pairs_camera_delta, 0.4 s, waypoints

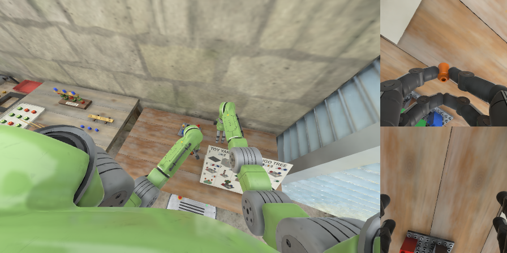R 203 41 904, 0 53 85, -2 85 -53, 126, tips 19 -74 146, 18 74 146, -18 74 146, -18 -74 146. L 5 155 816, -4 45 89, -94 30 -19, 9, tips 18 12 146, 18 -13 146, -18 -5 143, -18 5 142. Base. Camera 893, 0 -53 -85

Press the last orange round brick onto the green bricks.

R: position x=+1 y=+0 z=+0 rotation rx=+0.0 ry=+0.0 rz=-0.1 thumb thumb_x=+0 thumb_y=+1 thumb_z=+0 index index_x=+0 index_y=+0 index_z=+0 middle middle_x=+0 middle_y=+0 middle_z=+0 ring ring_x=+0 ring_y=+0 ring_z=+0 | L: position x=+33 y=-81 z=+32 rotation rx=+6.0 ry=+24.1 rz=+32.1 grip=-9 thumb thumb_x=+0 thumb_y=-26 thumb_z=-14 index index_x=+0 index_y=+37 index_z=-23 middle middle_x=+0 middle_y=+27 middle_z=-17 ring ring_x=+0 ring_y=-27 ring_z=-17 | base forward=+0 left=+0 turn_left=+0.0
